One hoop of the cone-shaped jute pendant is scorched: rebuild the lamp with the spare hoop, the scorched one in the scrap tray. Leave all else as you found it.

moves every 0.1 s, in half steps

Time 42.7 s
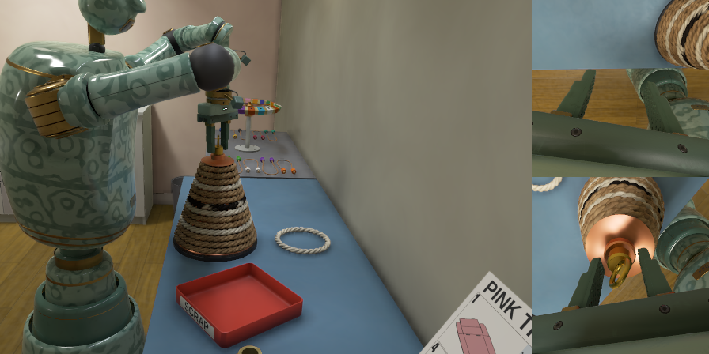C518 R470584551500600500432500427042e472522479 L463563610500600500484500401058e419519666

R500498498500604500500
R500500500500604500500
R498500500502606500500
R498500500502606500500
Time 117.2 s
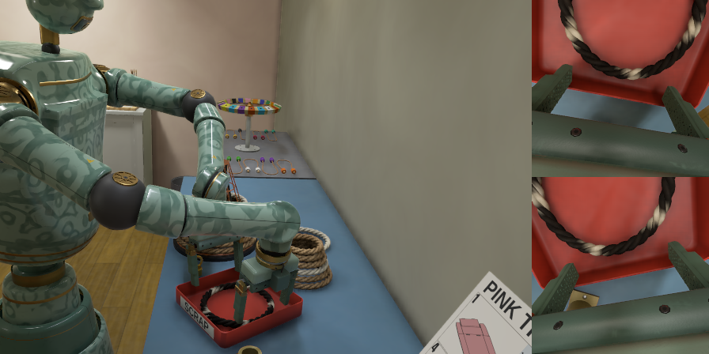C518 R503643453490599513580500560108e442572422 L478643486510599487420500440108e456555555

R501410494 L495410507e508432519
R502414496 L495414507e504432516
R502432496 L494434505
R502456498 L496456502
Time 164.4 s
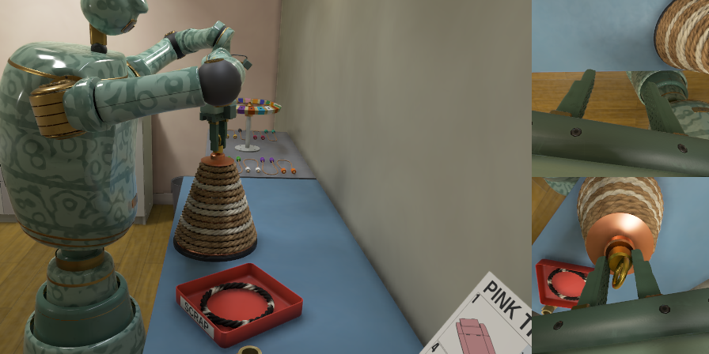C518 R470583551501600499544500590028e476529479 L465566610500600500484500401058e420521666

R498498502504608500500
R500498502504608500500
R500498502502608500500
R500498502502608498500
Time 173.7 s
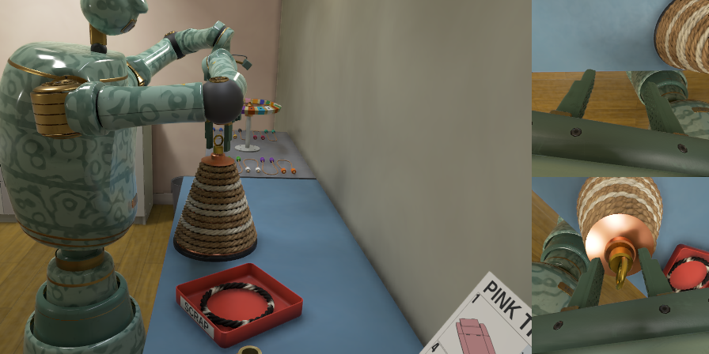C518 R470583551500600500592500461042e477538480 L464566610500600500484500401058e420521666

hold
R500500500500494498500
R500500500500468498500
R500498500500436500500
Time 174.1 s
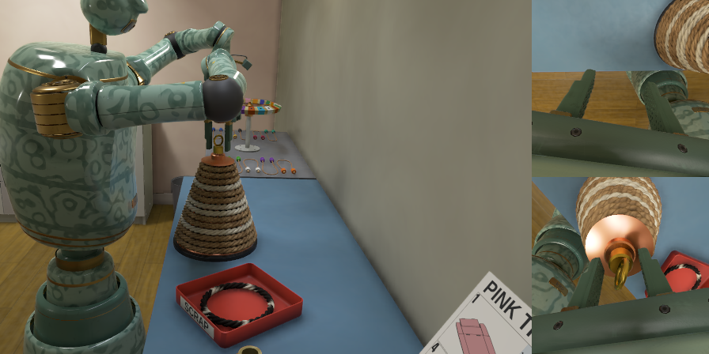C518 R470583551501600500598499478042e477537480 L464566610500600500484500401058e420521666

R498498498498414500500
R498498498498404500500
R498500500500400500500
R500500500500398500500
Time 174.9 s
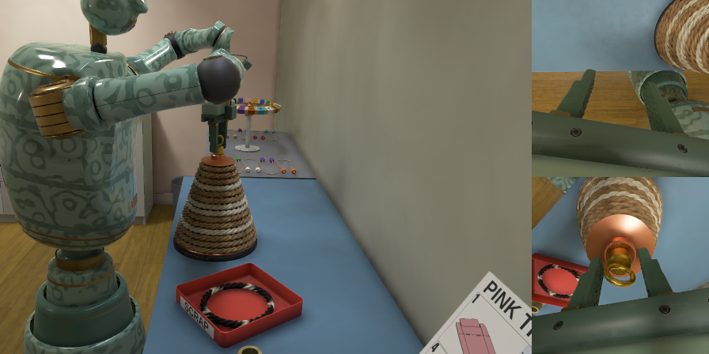C518 R470583551500600500535500594042e475528479 L464566610500600500484500401058e420521666

R500498500500398500500
R500498500500398500500
R500498498500398500500
R498498498500398500500e498494500
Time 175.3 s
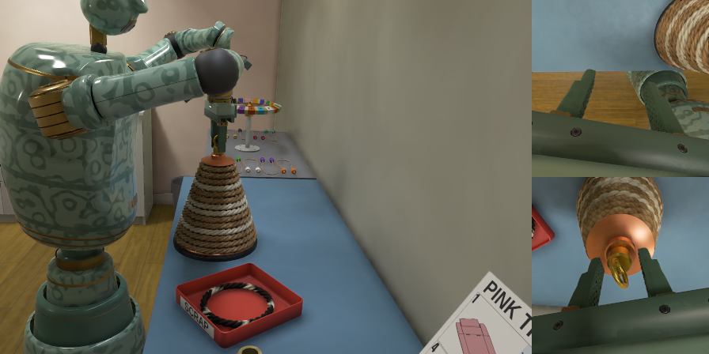C518 R471583551500600501450499587042e474524479 L464566610500600500484500401058e420521666

R498500500500398500500
R498500500500398500500
R500498500500398498500
R500498500500396498500
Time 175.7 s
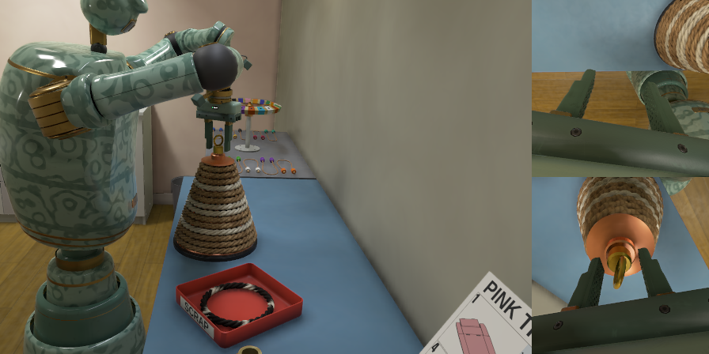C518 R470583551500600501406499535042e474522479 L464566610500600500484500401058e420521666

R498500498498398500500
R498500500498398500500
R500500500500398500500
R500498498500398500500
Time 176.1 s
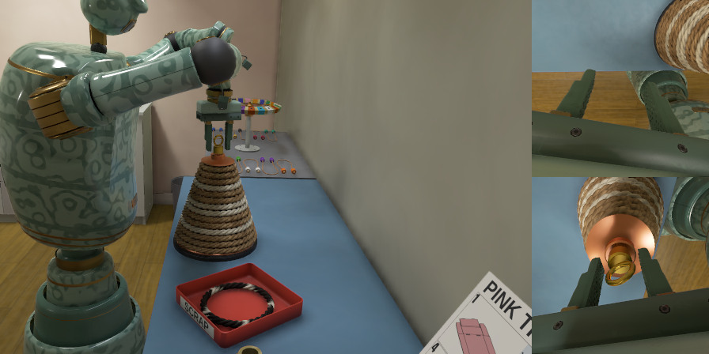C518 R470583551499600500414500449042e473519479 L464566610500600500484500401058e420521666

R498498498498398500500
R498498500498398500500
R498500500500396500500
R500500500500398500500
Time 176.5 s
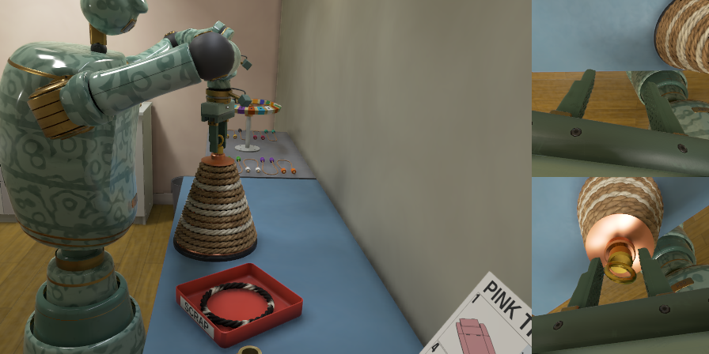C518 R470583551500600500476500403042e472517480 L464566610500600500484500401058e420521666

R500498498498398500500
R500498500498398500500
R498500500500398500500
R500500500500400500500
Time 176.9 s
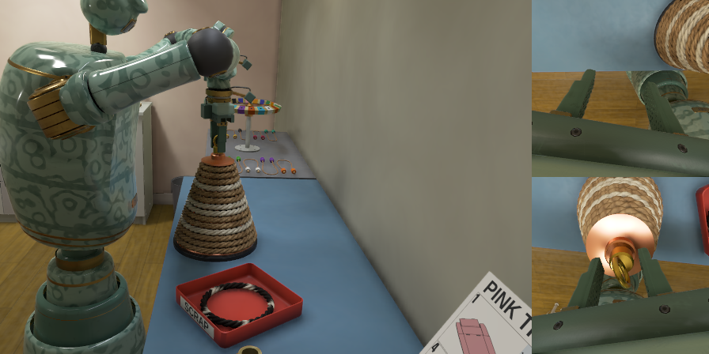C518 R470583551500600500551500414042e471515480 L464566610500600500484500401058e420521666

R500500498498410500500
R498498500498424500500
R498498500500454500500
hold
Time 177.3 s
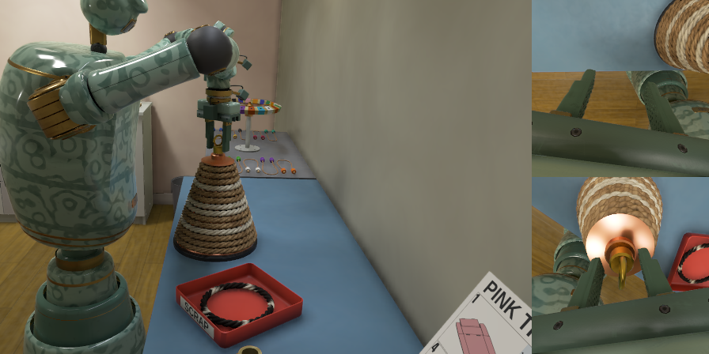C518 R470583551500600499584500446042e471514480 L464566610500600500484500401058e420521666

hold
R500500500500500500475
hold
hold
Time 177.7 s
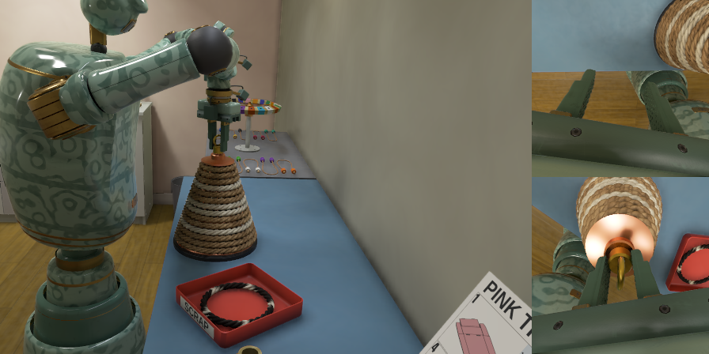C518 R470583551500600499584500446027e471514480 L464566610500600500484500401058e420521666

hold
R498498500500506500500
R498498500500536500500
R498498500500568500500
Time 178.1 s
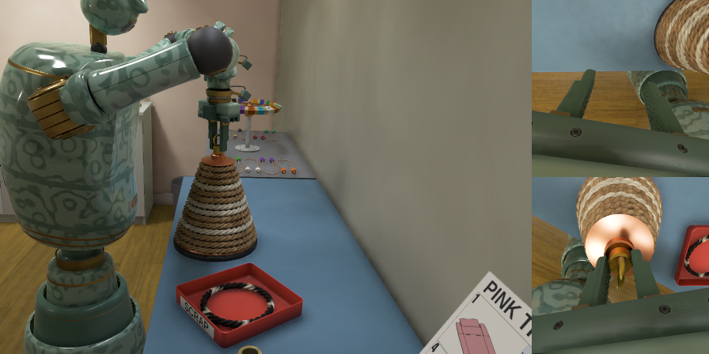C518 R470583551500600499572499431027e471514480 L465566610500600500484500401058e420521666

R498498500500590500500
R498498500502604500500e506514499
R498498500502608500500
R498498500502608500500
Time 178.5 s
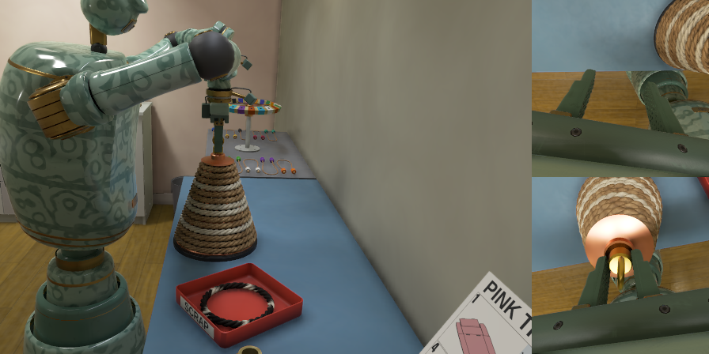C518 R470583551499600499502499400027e472516480 L465566610500600500484500401058e420521666

R498498500502608500500
R498498500502608500500
R498498500502608500500
R498498500502608498500
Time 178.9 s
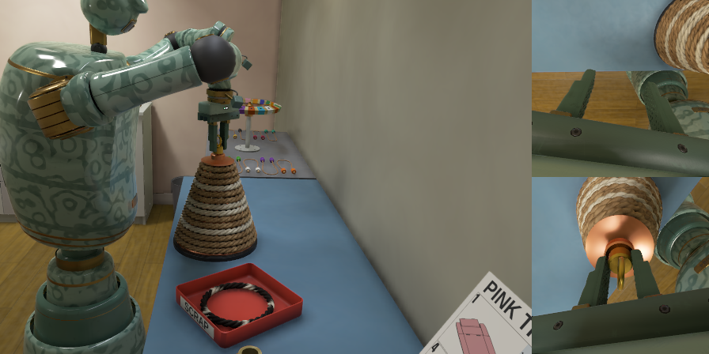C518 R470584551499600499428499431027e472518480 L465566610500600500484500401058e420521666

R500498500502608498500
R500498500502610500500
R500498500502608498500
R500498500502608498500
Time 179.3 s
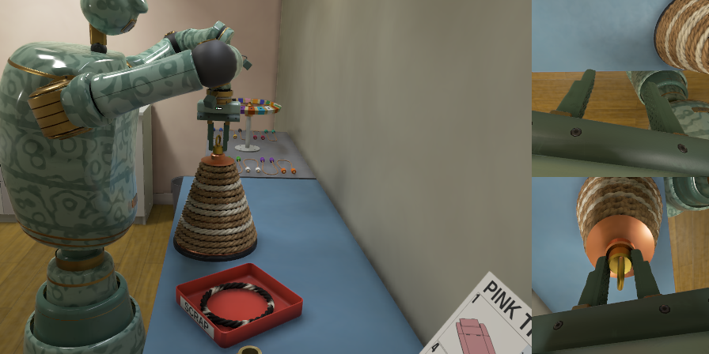C518 R470584551499600500400499507027e473520479 L464566610500600500484500401058e420521666

R500498500502608498500
R500498500500608498500
R500498500500610498500
R500498500502610498500e506522501
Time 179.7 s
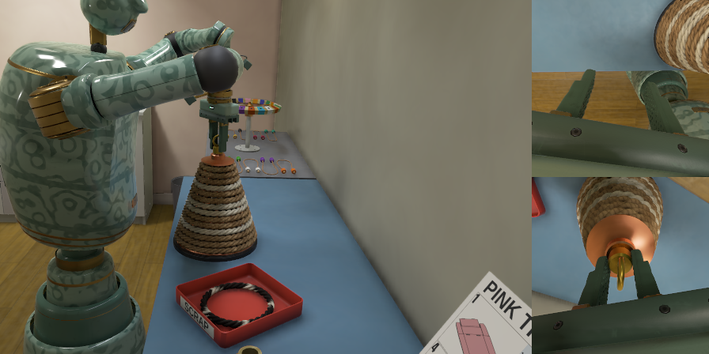C518 R470584551500600501439499579027e474523479 L464566610500600500484500401058e420521666

R500498500502608500500
R500498500500608500500
R498498500500608500500
R498498500502608500500
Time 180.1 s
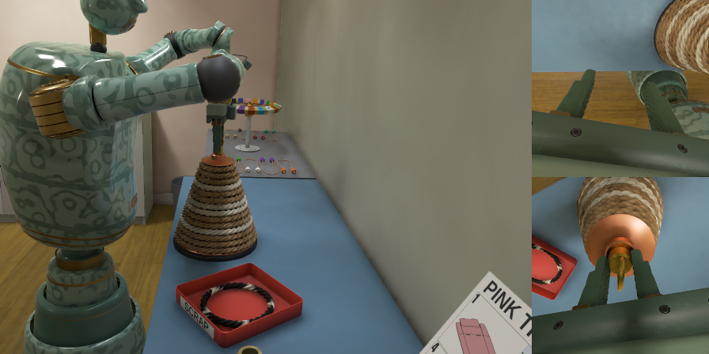C518 R470584551500600500517500599027e475527479 L464566610500600500484500401058e420521666

R500498500502608500500
R500498500502610500500
R500498500502608500500
R500498500502608500500
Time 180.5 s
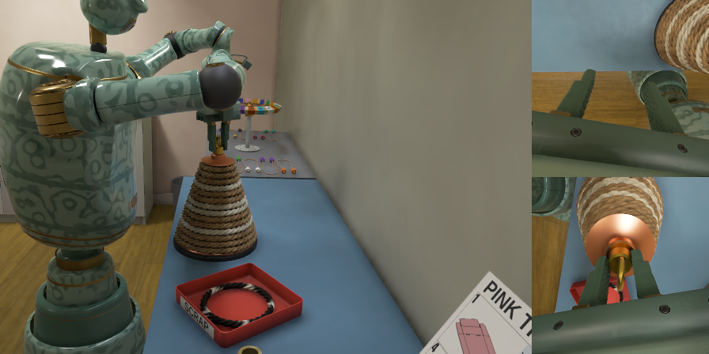C518 R470584551500600500584500554027e476531479 L464566610500600500484500401058e420521666

R500498500502608498500
R500498500502608498500
R500498500502604498500
R500498500502592498500e504530502
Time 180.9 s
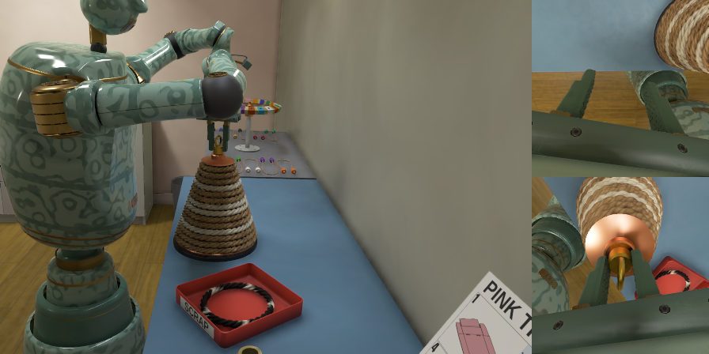C518 R470584551500600499597500477027e477536480 L464566610500600500484500401058e420521666

R500498500502556500500
hold
hold
hold
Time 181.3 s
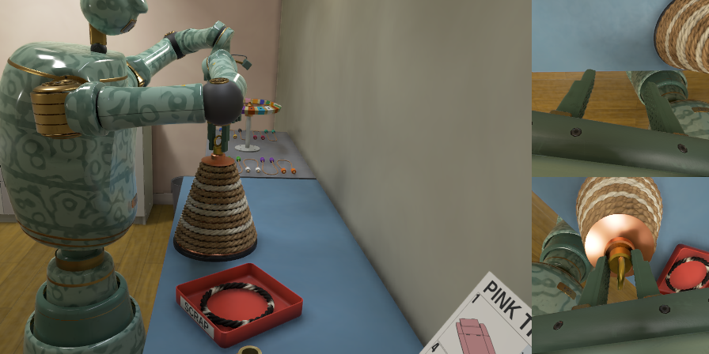C518 R470584551500600499592500461027e477539480 L464566610500600500484500401058e420521666

R498498500500500498515
hold
hold
hold
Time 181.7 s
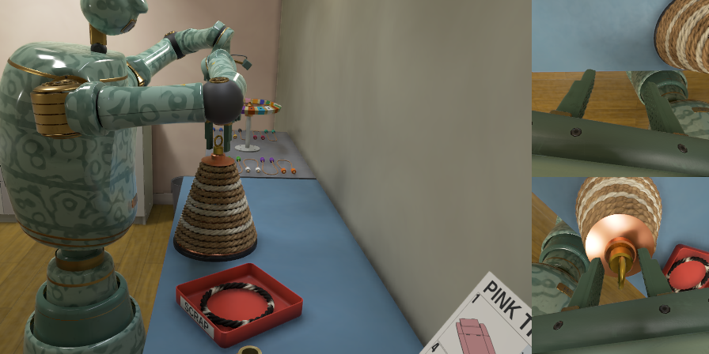C518 R470584551501600499592499461042e477538480 L464566610500600500484500401058e420521666

R500500500500494500500
R500500500500466500500
R498498500500436500500
R498498500500416500500
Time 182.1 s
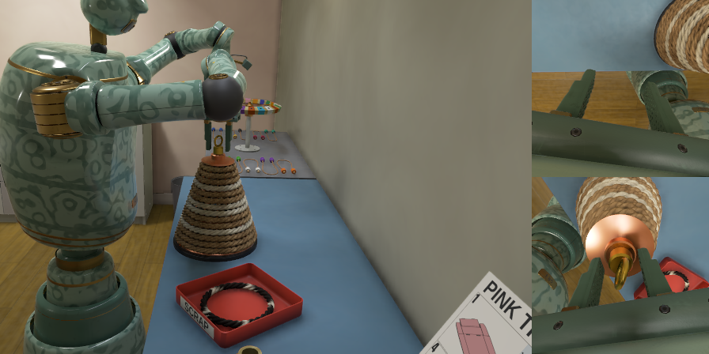C518 R470584551501600500600499494042e477537480 L464566610500600500484500401058e420521666

R500498500500402500500
R500500500498398500500
R498500500498398500500
R498498500500398500500
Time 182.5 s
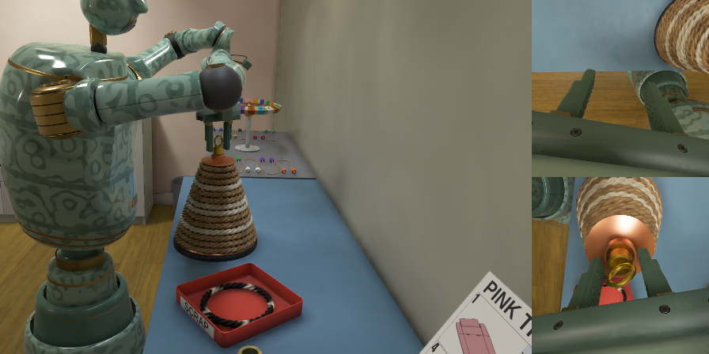C518 R470584551501600500575500566042e476531479 L464566610500600500484500401058e420521666

R500498498500398500500
R500500498500398500500
R500500500500398500500
R498498500498398500500
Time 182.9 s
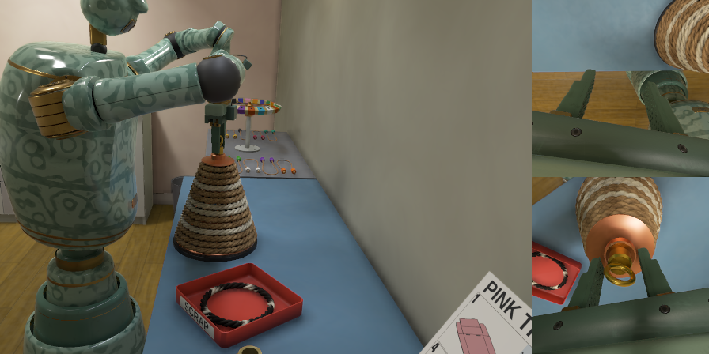C518 R471584551500600501506499600042e475527478 L464566610500600500484500401058e420521666

R498498500498398498500
R498498500500398500500
R498498500500398500500
R500500500500398500500
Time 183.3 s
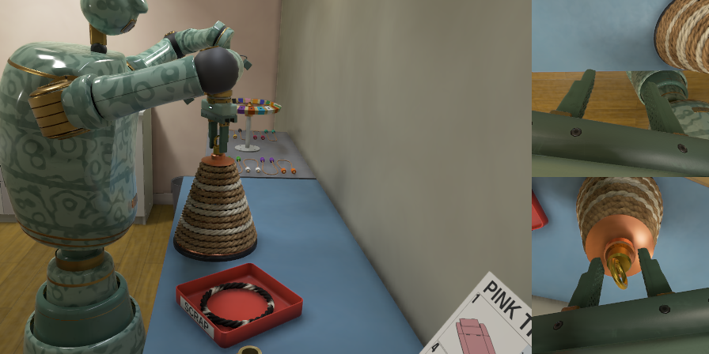C518 R470584551500600501434499575042e474523479 L464566610500600500484500401058e420521666

R500500498500398500500
R500498498500398500500
R498498500498398500500e498494502
R498500500498398500500
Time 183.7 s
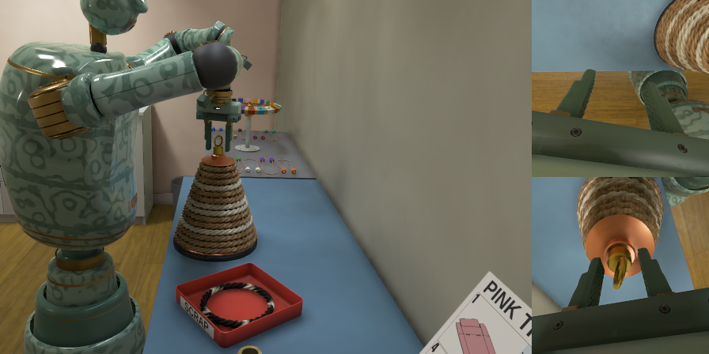C518 R470584551499600500400499506042e473521479 L464566610500600500484500401058e420521666

R498500500500396500500
R498498500500398500500
R500498498500398500500
R500500500500398500500
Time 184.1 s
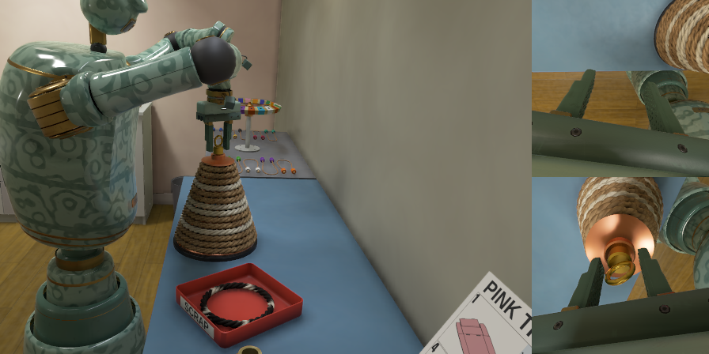C518 R470584551499600500425500433042e473519479 L464566610500600500484500401058e420521666

R500500500498398500500
R498500500498398500500
R498498500500398500500
R500498498500396500500
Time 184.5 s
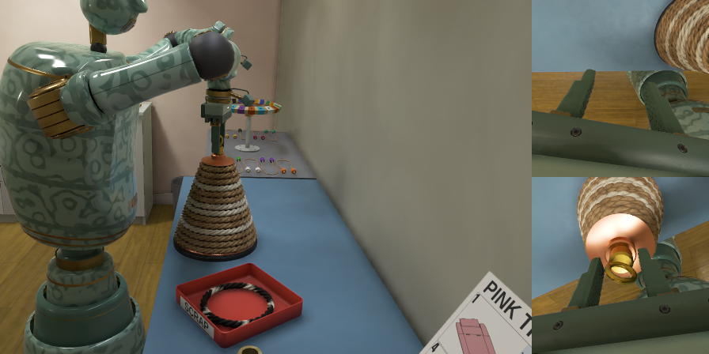C518 R470584551500600500495500400042e472517480 L464566610500600500484500401058e420521666

R500500498500398500500
R500500500498398500500
R500498500498400500500
R498498500500410500500
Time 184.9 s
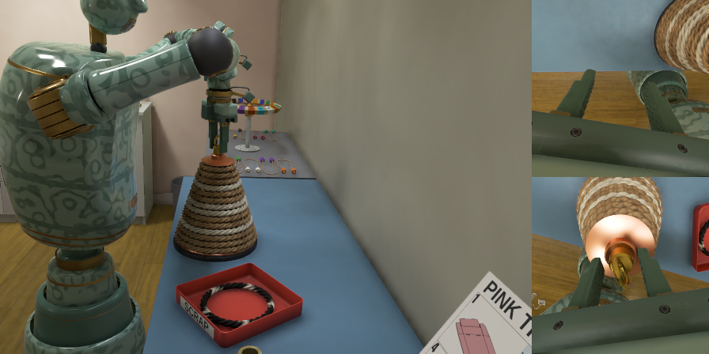C518 R471584551500600499566500425042e471515480 L464566610500600500484500401058e420521666

R498500498500424500500
R500500498500454500500
R500498500
hold
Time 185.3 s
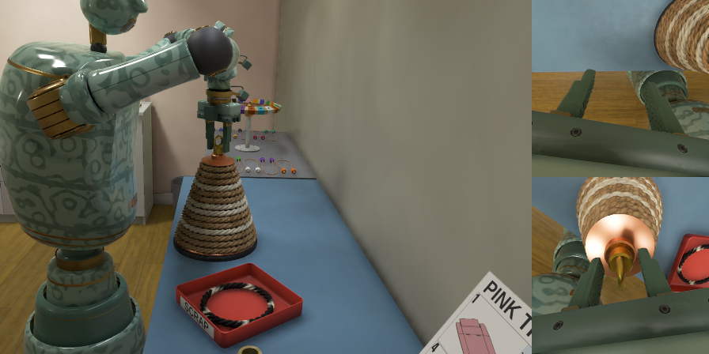C518 R471584551500600500584500446042e471514480 L464566610500600500484500401058e420521666

R498498500500500500475
hold
hold
hold
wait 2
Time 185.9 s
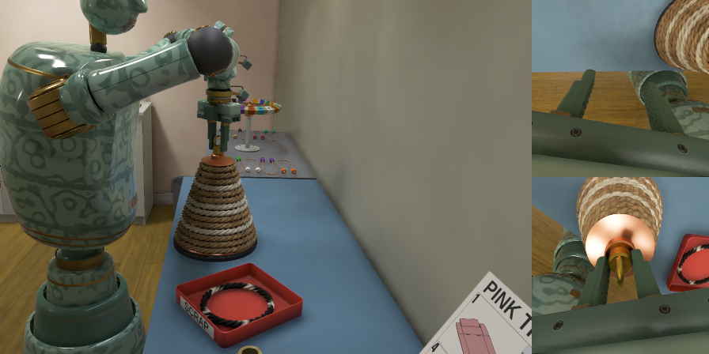C518 R470584551500600500584500446028e471514480 L464566610500600500484500401058e420521666

R500500500500536500500
R498500500500572500500
R498500500500592500500
R498500500500602500500
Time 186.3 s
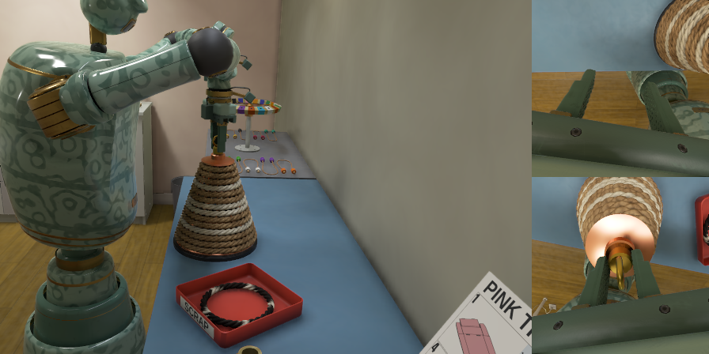C518 R470584551500600499543500410028e471515480 L465566610500600500484500401058e420521666

R498500500500608500500e506514497
R498500500500608500500
R500500500502608500500
R498500500502608500500
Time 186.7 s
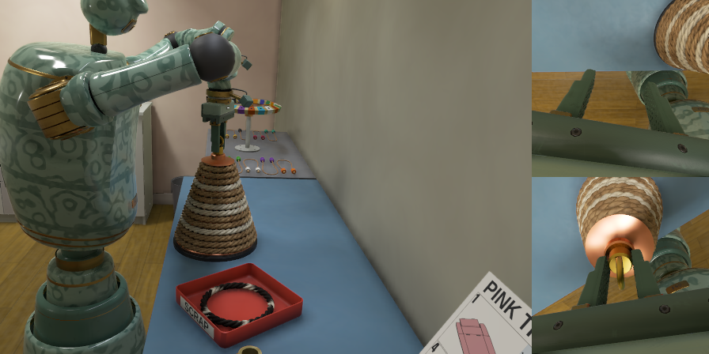C518 R470584551499600499462499408028e472517480 L464566610500600500484500401058e420521666

R498500500502608498500
R500500500502604498500
R500500500502586500500
R500500500502566500500
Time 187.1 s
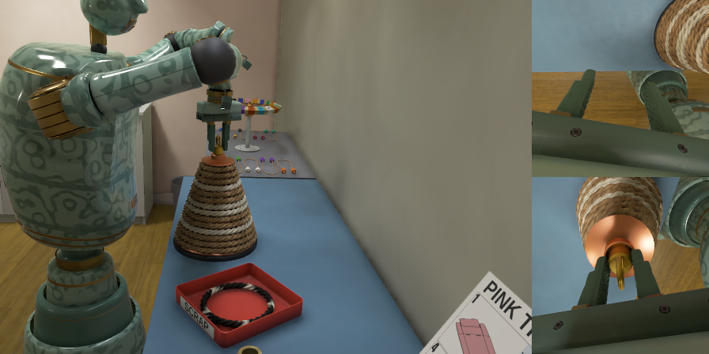C518 R470584551499600500413499450028e473519479 L464566610500600500484500401058e420521666

R500500500502556498500
R500500500500554498500
R500500500500554498500
R500500500502554498500
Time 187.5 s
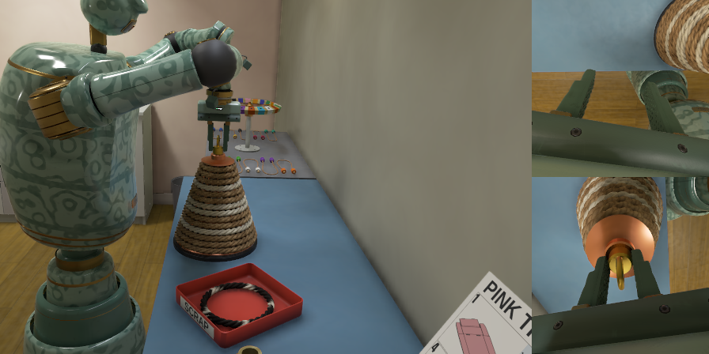C518 R470584551499600500400499496028e473520479 L464566610500600500484500401058e420521666

R500500500502554498500
R500500500500554500500
R500500500500554500500
R500500500500554498500
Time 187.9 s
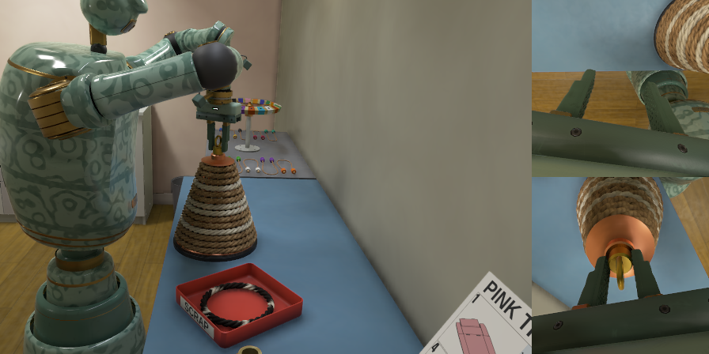C518 R470584551499600501405499532027e473521479 L464566610500600500484500401058e420521666

R500498500500554500500
R500498500500554500500
R500498500500554498500e504514498
R500498500500554500500
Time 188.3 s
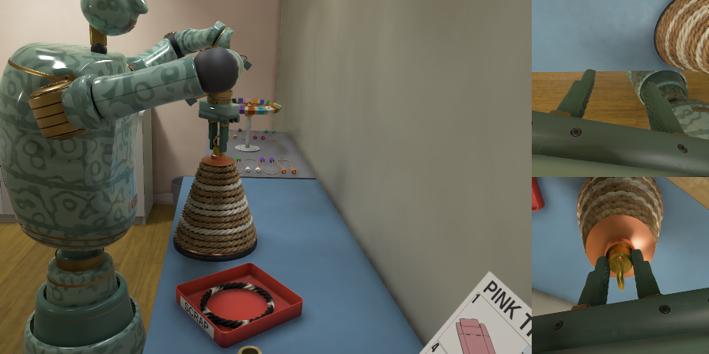C518 R470584551500600500430499571027e474523479 L464566610500600500484500401058e420521666

R500498500500554500500
R498498500500554500500
R498498500502554500500
R498498500502554500500
